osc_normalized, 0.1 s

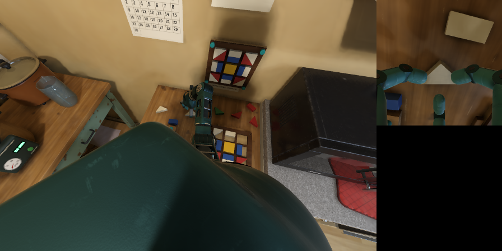R 363 423 33, 0 0 -100, 38 -92 0, 40, tips 0 -28 137, 24 14 137, -24 14 137. Base. Head 54 62. Camera 68 51 742, 27 37 -89, 81 -59 0

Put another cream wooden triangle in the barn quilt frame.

[0.009, 0.001, -0.039, 0.000, 0.000, 0.000, 0.46, 0.000, 0.000, 0.000, 0.000, 0.000, 0.000, 0.000, 0.000, 0.000, 0.000, 0.000, 0.000, 0.000, 0.000]
